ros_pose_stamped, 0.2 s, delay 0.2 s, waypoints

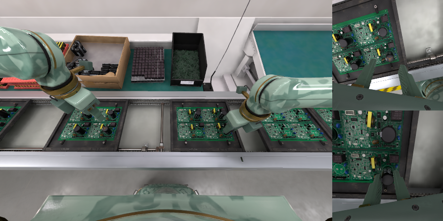R 385 -250 93, 0 0 -100, 25 -97 0, 24. L 402 243 174, 0 0 -100, -47 -88 0, 46. Base. Head 0 57. Camera 212 0 496, 54 0 -84, 0 -100 0
right_pose: {position: {x: 0.3849, y: -0.2501, z: 0.0928}, orientation: {x: -0.992, y: -0.126, z: -0.002, w: 0.000}}
right_gripper: {position: 0.0235}
left_pose: {position: {x: 0.4024, y: 0.2431, z: 0.1737}, orientation: {x: 0.970, y: -0.241, z: 0.000, w: 0.000}}
left_gripper: {position: 0.0460}
base: {forward: 0.0000, left: 0.0000, turn_left: 0.000}
head: {pan: 0.002, tilt: 0.999}

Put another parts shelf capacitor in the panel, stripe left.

right_pose: {position: {x: 0.3853, y: -0.2499, z: 0.0893}, orientation: {x: -0.991, y: -0.132, z: -0.002, w: -0.001}}
right_gripper: {position: 0.0000}
left_pose: {position: {x: 0.4025, y: 0.2422, z: 0.1742}, orientation: {x: 0.970, y: -0.243, z: 0.001, w: 0.005}}
base: {forward: 0.0001, left: -0.0002, turn_left: -0.001}
head: {pan: 0.009, tilt: 0.998}
